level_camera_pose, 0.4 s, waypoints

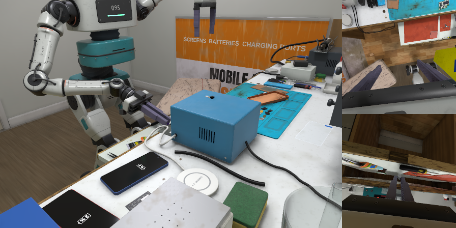R -31 409 822, 79 38 -49, 53 0 85, 14. L 165 139 1262, 0 100 0, -63 0 -77, 128. Camera 449, -1 42 91, 100 3 0
R492602456579538451553500585014 L541535566500600500437500423128

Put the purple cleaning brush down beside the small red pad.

R492608456578538451553500585000
